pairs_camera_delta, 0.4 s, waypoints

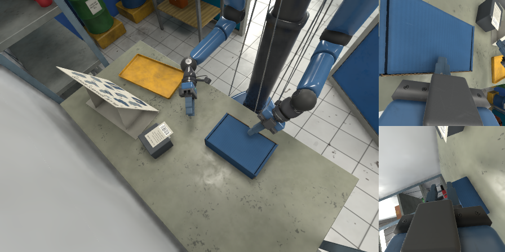R 4 -59 792, 3 99 -16, 24 15 96, 26. L 261 24 757, -56 50 66, -66 -75 0, 0. Base. Camera 820, -13 -42 -90

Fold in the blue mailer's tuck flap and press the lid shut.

R: position x=-69 y=+10 z=+10 rotation rx=+2.8 ry=+0.2 rz=+15.7 | L: position x=-1 y=-5 z=-13 rotation rx=-0.1 ry=+0.7 rz=+0.3 | base forward=+0 left=+0 turn_left=+0.0
